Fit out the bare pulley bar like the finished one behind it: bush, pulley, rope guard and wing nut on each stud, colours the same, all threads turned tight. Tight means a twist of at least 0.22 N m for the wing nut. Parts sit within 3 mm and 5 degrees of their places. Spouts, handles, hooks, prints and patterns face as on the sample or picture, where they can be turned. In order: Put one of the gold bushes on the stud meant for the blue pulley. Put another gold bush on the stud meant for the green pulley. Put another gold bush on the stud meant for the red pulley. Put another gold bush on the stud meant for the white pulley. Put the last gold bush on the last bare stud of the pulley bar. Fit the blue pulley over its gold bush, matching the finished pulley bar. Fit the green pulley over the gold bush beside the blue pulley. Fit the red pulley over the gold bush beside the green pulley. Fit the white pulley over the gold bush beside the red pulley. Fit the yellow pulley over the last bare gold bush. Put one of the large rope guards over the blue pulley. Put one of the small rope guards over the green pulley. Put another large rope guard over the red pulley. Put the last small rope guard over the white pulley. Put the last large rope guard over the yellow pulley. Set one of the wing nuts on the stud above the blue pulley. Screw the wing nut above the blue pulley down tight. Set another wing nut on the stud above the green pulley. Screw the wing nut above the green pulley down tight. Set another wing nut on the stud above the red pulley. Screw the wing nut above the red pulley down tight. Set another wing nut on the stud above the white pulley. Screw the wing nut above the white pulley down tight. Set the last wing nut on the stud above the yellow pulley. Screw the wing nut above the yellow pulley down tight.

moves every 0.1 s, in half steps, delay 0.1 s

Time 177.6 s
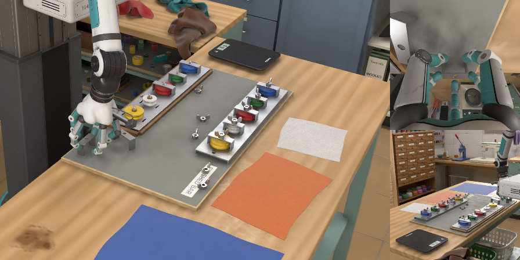C532 R445740611479597510404481480056t500465646i534489646m522530646r479529646l465488646e439597663

Rt500504498i495501498m496494498r503495498l506503498
Rt500503499i496501499m496495498
hold
Rr501499500
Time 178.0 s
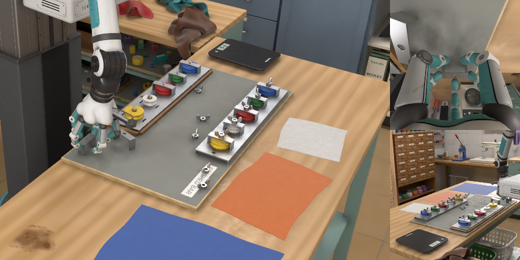C532 R445740611479597510404481480049t500469645i529490645m522528646r482524644l466488646e439597663

Rt500496502i504499502m498500501r498504502l501501501
Rl502501501
R500496502
R500484502500498500500l503502500
R501466506500494500500m497498499l503502499
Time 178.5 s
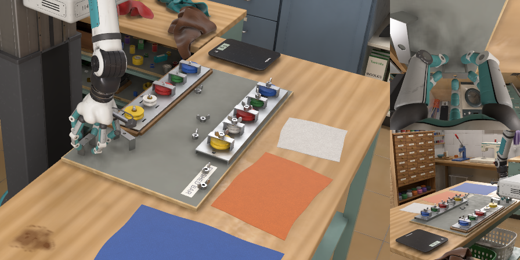C532 R446740611479597510404481480055t500465647i532489646m522530648r480528646l465488648e439596663

R508444521500476498500m497497499
R521434542500458498500l503503498
R535444567498448500500m496497498
R547466585500444500500m496496498l504503498
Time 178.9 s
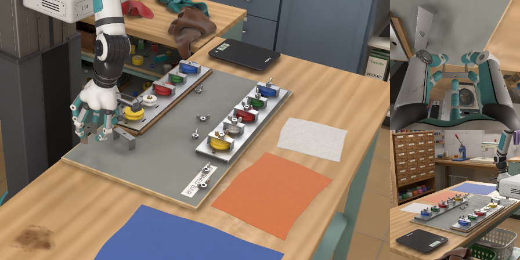C532 R449728617478597505410482459055t500465647i533489646m522530647r480528646l466489647e440585674

R552484595500442500500
R553494597500442500500
R553498597502442498500m496496498
R552498595502442498500l505503498
